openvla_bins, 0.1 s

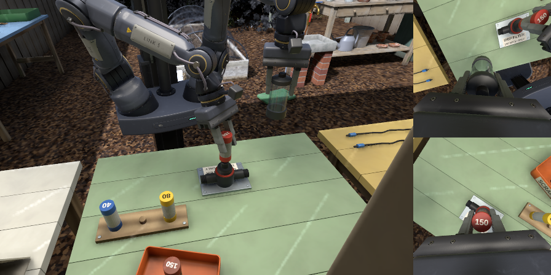R 56 19 650, 31 89 34, -67 46 -59, 33. L 203 -133 672, 2 80 60, -98 -10 18, 52. Base. Camera 559, -2 -80 -60

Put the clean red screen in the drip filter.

128 128 129 128 128 128 67 128 128 128 128 128 128 98 128 128 128
